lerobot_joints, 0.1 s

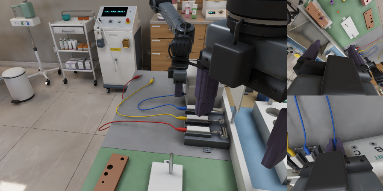R joints -16 28 -72 109 34 -76 78, 88 -68 50, 1 -1 -100, -60 -80 0, 13. L joints 120 72 -131 118 -75 3 133, 391 399 359, 0 0 -100, 0 -100 0, 94. Torso joints 706. Base. Camera 584 513 540, -41 -73 -55, -86 51 -4
{"right_j1.pos": -16.1, "right_j2.pos": 27.6, "right_j3.pos": -72.1, "right_j4.pos": 109.2, "right_j5.pos": 33.8, "right_j6.pos": -76.3, "right_j7.pos": 78.2, "right_grip.pos": 14, "left_j1.pos": 120.5, "left_j2.pos": 71.6, "left_j3.pos": -131.0, "left_j4.pos": 117.6, "left_j5.pos": -75.3, "left_j6.pos": 2.8, "left_j7.pos": 133.0, "left_grip.pos": 100, "t1.pos": 705.8, "forward.pos": 0.0, "left.pos": 0.0, "turn_left.pos": 0.0}

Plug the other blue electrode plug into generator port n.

{"right_j1.pos": -17.5, "right_j2.pos": 26.4, "right_j3.pos": -72.5, "right_j4.pos": 108.8, "right_j5.pos": 33.4, "right_j6.pos": -75.9, "right_j7.pos": 78.7, "right_grip.pos": 0, "left_j1.pos": 120.7, "left_j2.pos": 72.1, "left_j3.pos": -131.2, "left_j4.pos": 117.8, "left_j5.pos": -75.8, "left_j6.pos": 2.6, "left_j7.pos": 132.7, "left_grip.pos": 100, "t1.pos": 705.7, "forward.pos": 0.2, "left.pos": -0.1, "turn_left.pos": 0.0}
